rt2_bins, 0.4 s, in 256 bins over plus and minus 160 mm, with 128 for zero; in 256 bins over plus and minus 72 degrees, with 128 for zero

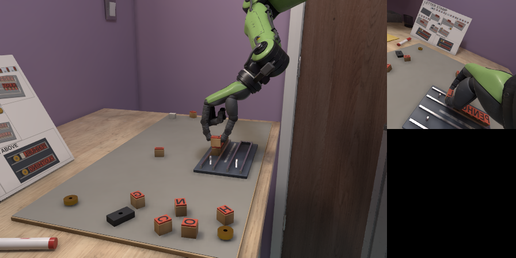R 314 -413 81, 24 7 -97, 45 -89 4, 9, tips 14 31 124, 15 64 125, 7 45 63, -10 43 55. Base. Camera 904 23 320, -72 -63 -29, -65 76 0

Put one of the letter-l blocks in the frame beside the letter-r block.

0 129 129 128 128 128 128 255 128 128 128 128 128 128 128 128 128 128 128 128 128 128 125
